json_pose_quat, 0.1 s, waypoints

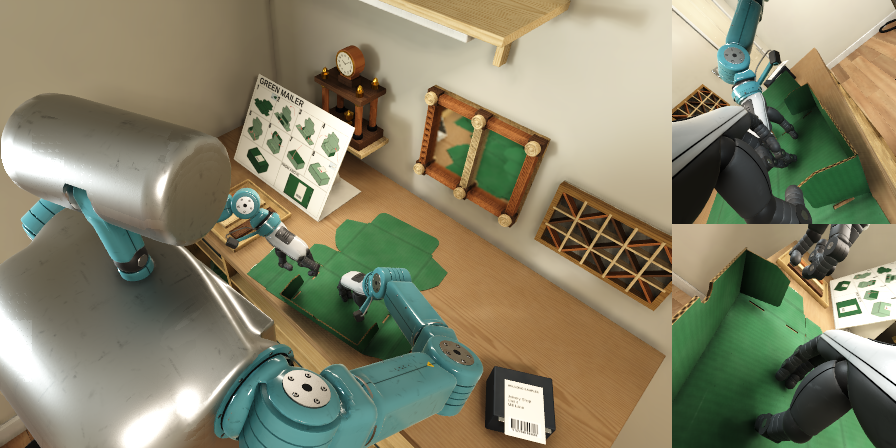R 448 -16 17, 0 0 -100, 26 97 0, 44, tips 16 15 124, 21 74 125, 4 74 125. L 398 110 90, 8 -22 -97, -20 95 -23, 29, tips 16 -16 107, 16 -78 107, 6 -43 74. Base. Camera -79 -398 1000, 53 44 -73, 64 -77 0
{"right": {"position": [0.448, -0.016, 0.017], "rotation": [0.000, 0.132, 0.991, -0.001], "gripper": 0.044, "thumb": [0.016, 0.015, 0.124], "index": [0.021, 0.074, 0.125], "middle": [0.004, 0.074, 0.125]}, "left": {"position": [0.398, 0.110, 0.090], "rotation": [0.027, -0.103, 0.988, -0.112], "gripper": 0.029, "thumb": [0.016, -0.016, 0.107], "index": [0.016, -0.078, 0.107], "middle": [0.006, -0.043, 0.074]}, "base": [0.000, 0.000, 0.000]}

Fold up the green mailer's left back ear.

{"right": {"position": [0.446, -0.020, 0.001], "rotation": [0.001, 0.131, 0.991, 0.002], "gripper": 0.030, "thumb": [0.015, 0.021, 0.123], "index": [0.021, 0.072, 0.125], "middle": [0.004, 0.073, 0.125]}, "left": {"position": [0.484, 0.159, 0.068], "rotation": [0.045, -0.164, 0.981, -0.094], "gripper": 0.030, "thumb": [0.015, -0.017, 0.106], "middle": [0.006, -0.043, 0.075]}}
